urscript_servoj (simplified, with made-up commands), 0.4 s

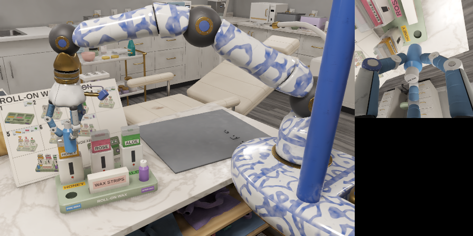R joints -49 53 13 49 -14 73 -61, 442 513 239, 10 5 -99, -51 86 0, 27, tips 0 -22 146, 18 10 146, -19 11 146. Torso joints 585. Base. Camera -363 748 622, 74 -55 -39, -59 -80 1
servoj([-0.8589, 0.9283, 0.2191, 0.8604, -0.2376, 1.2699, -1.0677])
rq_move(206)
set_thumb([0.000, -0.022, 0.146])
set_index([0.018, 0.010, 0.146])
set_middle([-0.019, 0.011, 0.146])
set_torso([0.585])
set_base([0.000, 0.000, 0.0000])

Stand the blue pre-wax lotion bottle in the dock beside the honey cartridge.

servoj([-0.8693, 1.0619, 0.2105, 0.9009, -0.2593, 1.0901, -1.0508])
rq_move(233)
set_thumb([0.000, -0.016, 0.144])
set_index([0.011, 0.005, 0.142])
set_middle([-0.010, 0.005, 0.142])
set_base([0.000, 0.000, 0.0001])
